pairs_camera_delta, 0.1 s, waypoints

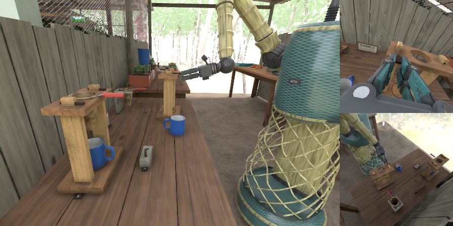R 85 -214 972, -96 19 21, 13 -37 92, 15. Base. Camera 1187, 2 -93 -36

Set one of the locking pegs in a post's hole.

position x=-1 y=+4 z=+4 rotation rx=+0.0 ry=-0.2 rz=-0.3 grip=-7 | base forward=+0 left=+0 turn_left=+0.0
